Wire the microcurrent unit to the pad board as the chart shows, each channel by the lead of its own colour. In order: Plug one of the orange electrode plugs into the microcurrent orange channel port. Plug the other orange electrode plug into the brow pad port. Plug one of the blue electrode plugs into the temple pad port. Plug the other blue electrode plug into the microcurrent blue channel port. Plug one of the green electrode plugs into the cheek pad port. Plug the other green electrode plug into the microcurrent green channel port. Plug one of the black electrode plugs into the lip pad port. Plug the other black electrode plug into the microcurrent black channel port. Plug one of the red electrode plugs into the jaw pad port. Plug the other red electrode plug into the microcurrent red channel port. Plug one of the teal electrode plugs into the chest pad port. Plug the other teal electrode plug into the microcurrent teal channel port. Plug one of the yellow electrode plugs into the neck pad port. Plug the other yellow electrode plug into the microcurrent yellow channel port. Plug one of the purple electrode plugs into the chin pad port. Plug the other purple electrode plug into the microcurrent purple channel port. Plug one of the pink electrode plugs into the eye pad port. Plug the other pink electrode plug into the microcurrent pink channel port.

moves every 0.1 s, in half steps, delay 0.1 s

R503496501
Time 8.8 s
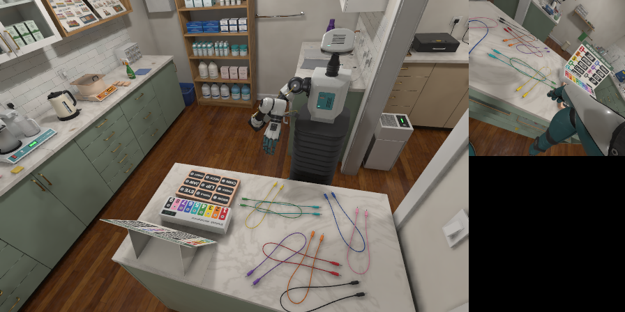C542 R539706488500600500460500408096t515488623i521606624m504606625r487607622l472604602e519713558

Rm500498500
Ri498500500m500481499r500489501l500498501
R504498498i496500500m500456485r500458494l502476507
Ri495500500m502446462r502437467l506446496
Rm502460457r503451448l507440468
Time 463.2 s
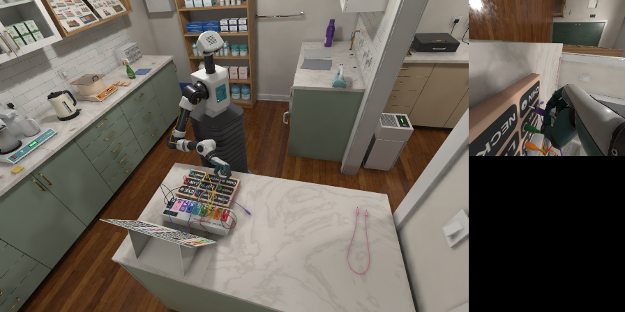C542 R464736455499559419600500499000t517538605i520553608m507545563r490542556l478542551e382727540

R505508493
R506508494
R505506497
R504506500
hold
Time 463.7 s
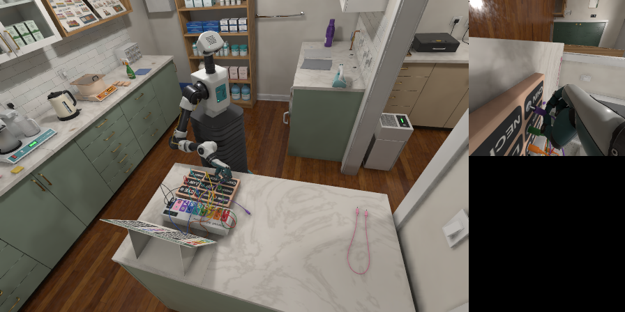C542 R465739453499559419600500499000t517538605i520553608m507545563r490542556l478542551e384729541

hold
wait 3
R502498499
R503500496
R504502498
hold
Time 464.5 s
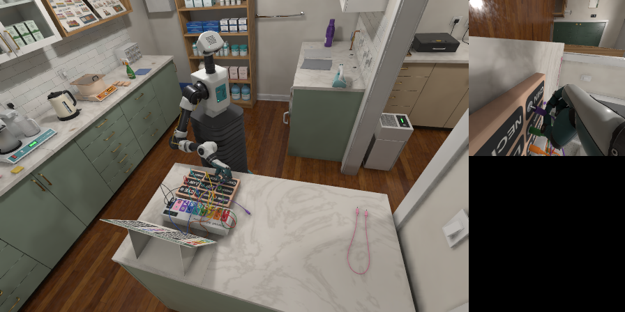C542 R465739453499559419600500499000t517538605i520553608m507545563r490542556l478542551e385729541

R503500501
hold
hold
hold
hold
hold
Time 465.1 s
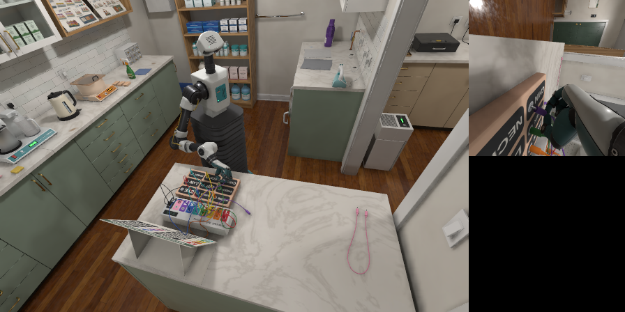C542 R465740453499559419600500499000t516538605i520553608m507545563r490542556l478542551e385729541

R502500504
R500500509
R499496514496500500500
R497494520493502499500
R496494523489502501500
R494496526489500501500
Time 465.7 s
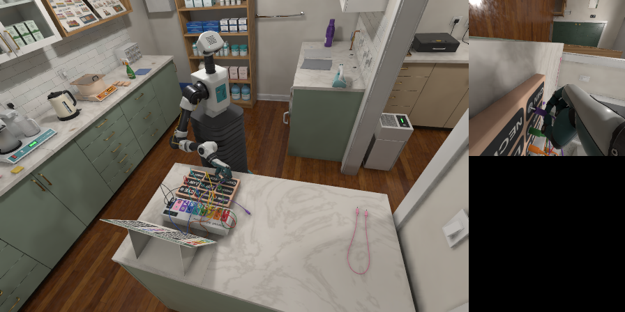C542 R465738455499554416600500498000t515538605i520553608m507545563r490542556l478542551e384730545

R493500529489500501500
R491504530489500501500t504512494i502487492r500501500
R490506528489502501500
R493506524492500502500
R495506516
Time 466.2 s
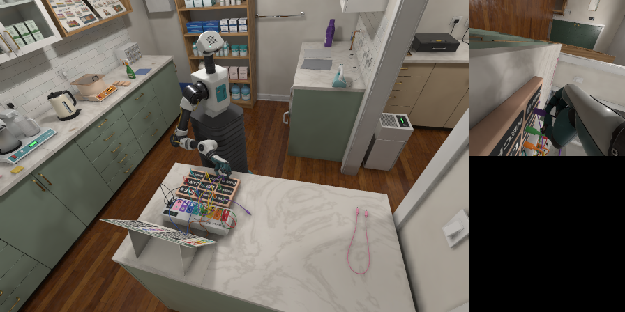C542 R463737460499547412600499498000t515538605i519554609m507545563r490543556l478542551e383732552

R496504509498500501500
hold
R500502504
R502502504
hold
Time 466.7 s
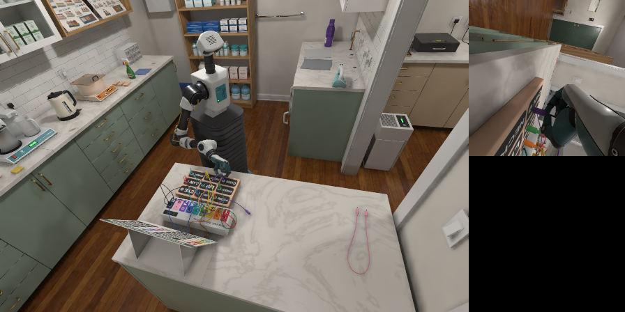C542 R463737461499546411600499499000t516538606i519554610m507545563r490543556l478542551e383732554

hold
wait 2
R501506502t504516491i504483487
R500512500i504482486
R498518501t504517490
R498522501
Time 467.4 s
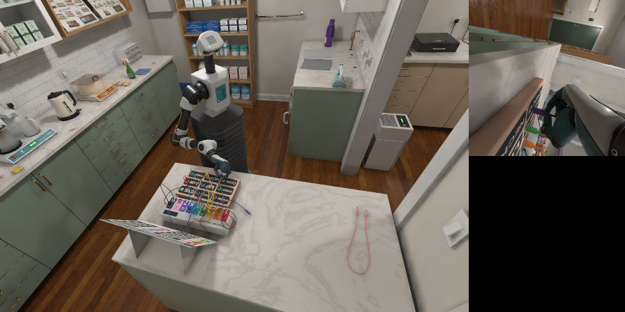C542 R463737461499546411600499499000t515539605i519554610m507545563r490543556l478542551e383732554

R498524501
R497524499
hold
R496522500
hold
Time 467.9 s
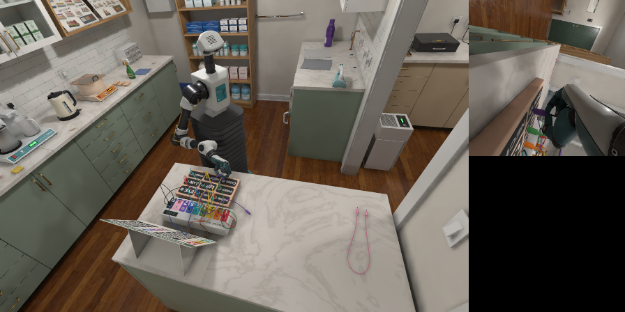C542 R463738461500545411600498499000t514539605i519554610m507545563r490543556l478542551e383732554

hold
hold
hold
hold
R496522502
hold
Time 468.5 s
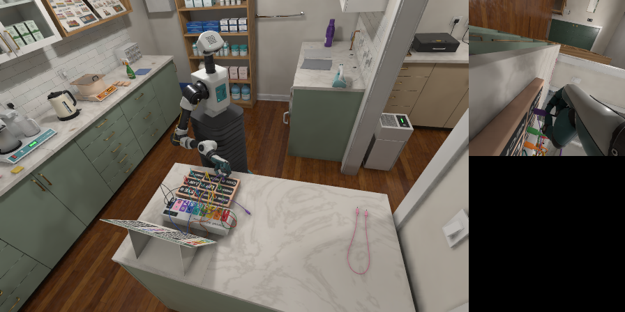C542 R463738461500545411600498499000t514539605i519554610m507545563r490543556l478542551e383732554

R498522501
R497524499
R496522497
R495522498
R493522499
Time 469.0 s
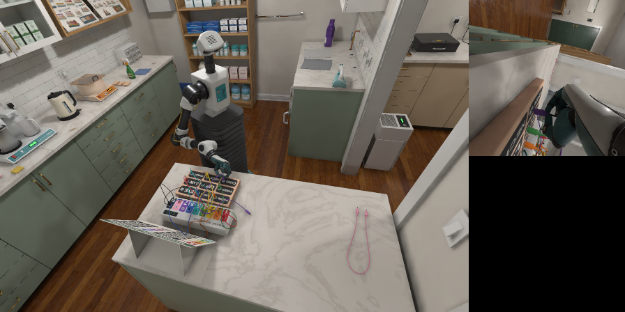C542 R463738461500545411600498499000t514539605i519554610m507545563r490543556l478542551e383732554

R494522501
hold
R496524500
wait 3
R496524502
R496524505
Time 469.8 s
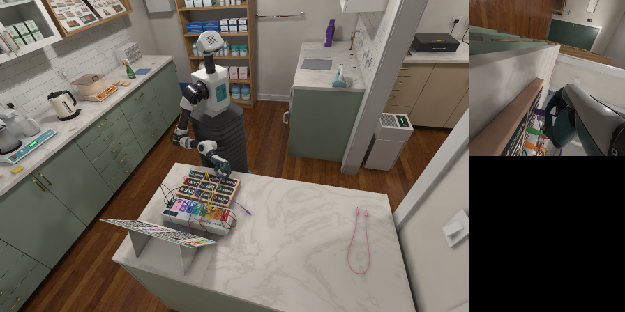C542 R463738461500545411600498499000t513539605i519554610m507545563r490543556l478542551e383732555

hold
R498524501
R501524497
R498524496
R494524497
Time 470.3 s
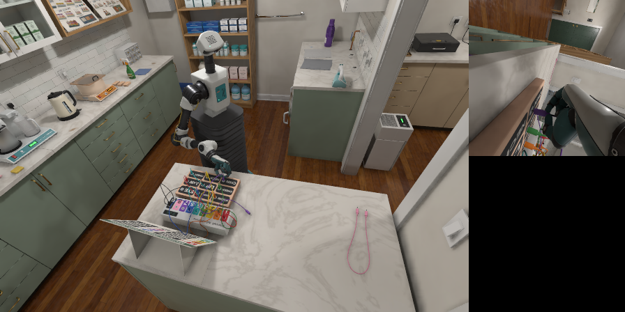C542 R463738461500545411600498499000t513539605i519554609m507545563r490543556l478542551e384732555

R490524499
R489524501
R494526501
hold
R497526499
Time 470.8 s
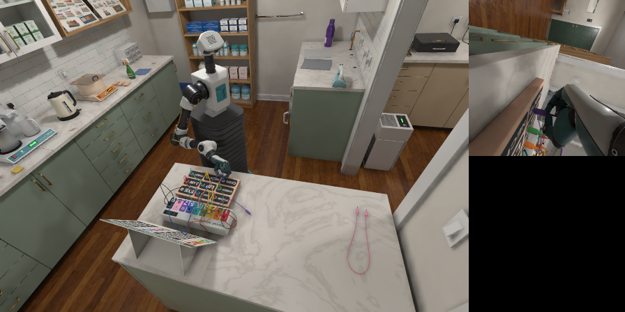C542 R463738461500545411600498499000t513539605i518555610m507545563r490543556l478542551e382732554

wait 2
R496524500
R494524501
R491524500
R489526501
R491526500503502505500
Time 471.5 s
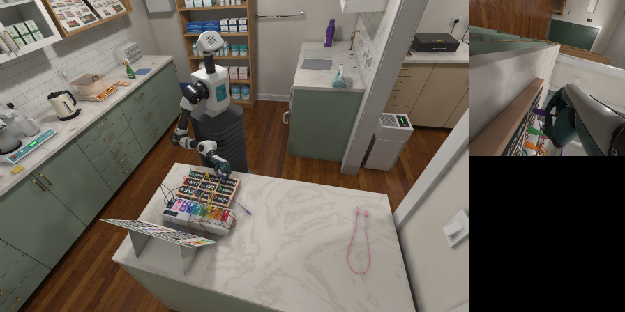C542 R463738461500545411600498499000t513539605i518555610m507545563r490543556l478542551e382731554

hold
R493524499
hold
hold
hold
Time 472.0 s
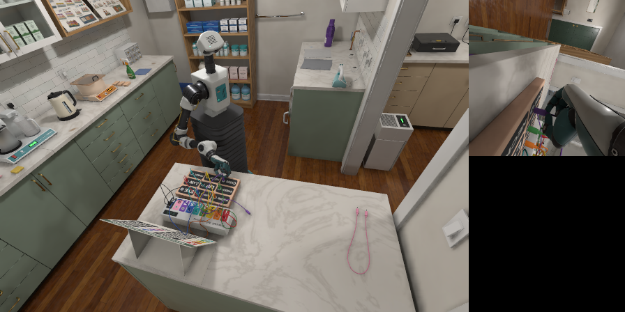C542 R463738461500545411600498499000t514539605i518555610m507545563r490543556l478542551e382731554

hold
R494524501
R495524503
R496524502
R497524499
